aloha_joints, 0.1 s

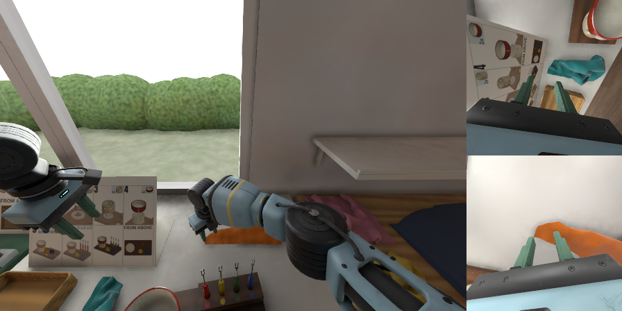R joints 104 -14 -100 43 87 -77 17, 563 90 42, 4 -1 -100, 65 -76 3, 38. L joints 130 72 -91 119 97 -94 -43, 435 346 264, 14 -3 -99, -99 3 -14, 42. Torso joints 430. Base. Head 0 29. Camera 192 0 577, 88 0 -48, 0 -100 0
[2.276, 1.250, -1.590, 2.084, 1.686, -1.632, -0.759, 0.38, 1.818, -0.240, -1.742, 0.742, 1.514, -1.349, 0.300, 0.34, 0.430, 0.000, 0.000, 0.000, 0.000, 0.499]

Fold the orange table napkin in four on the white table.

[2.274, 1.250, -1.592, 2.083, 1.685, -1.630, -0.759, 0.38, 1.859, -0.206, -1.735, 0.807, 1.537, -1.374, 0.325, 0.37, 0.431, 0.000, 0.000, 0.000, 0.002, 0.500]
